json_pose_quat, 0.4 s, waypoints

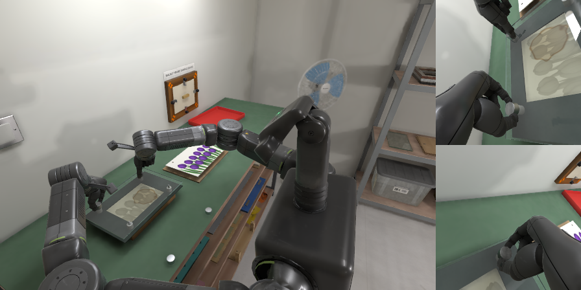R 678 -95 78, 14 12 -98, 64 -76 0, 9, tips 16 30 124, 15 65 125, 7 44 67, -10 41 59, -21 40 53. L 674 106 79, 19 9 -98, -42 91 0, 9, tips 14 -30 124, 15 -64 125, 6 -44 69, -9 -40 61, -21 -39 55. Base. Camera 45 435 652, 41 -76 -50, -88 -47 1
{"right": {"position": [0.678, -0.095, 0.078], "rotation": [0.031, -0.935, -0.342, -0.086], "gripper": 0.009, "thumb": [0.016, 0.030, 0.124], "index": [0.015, 0.065, 0.125], "middle": [0.007, 0.044, 0.067], "ring": [-0.010, 0.041, 0.059], "little": [-0.021, 0.040, 0.053]}, "left": {"position": [0.674, 0.106, 0.079], "rotation": [0.104, -0.216, 0.971, 0.023], "gripper": 0.009, "thumb": [0.014, -0.030, 0.124], "index": [0.015, -0.064, 0.125], "middle": [0.006, -0.044, 0.069], "ring": [-0.009, -0.040, 0.061], "little": [-0.021, -0.039, 0.055]}, "base": [0.000, 0.000, 0.000]}

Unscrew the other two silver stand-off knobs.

{"right": {"position": [0.679, -0.095, 0.078], "rotation": [0.006, -0.730, -0.684, -0.007], "gripper": 0.000, "thumb": [0.016, 0.046, 0.120], "index": [0.017, 0.049, 0.121], "middle": [0.006, 0.045, 0.063], "ring": [-0.010, 0.042, 0.057], "little": [-0.021, 0.042, 0.052]}, "left": {"position": [0.675, 0.105, 0.078], "rotation": [0.033, -0.585, 0.810, 0.021], "gripper": 0.000, "thumb": [0.017, -0.044, 0.119], "index": [0.017, -0.048, 0.120], "middle": [0.006, -0.044, 0.064], "ring": [-0.009, -0.040, 0.058], "little": [-0.021, -0.040, 0.053]}}
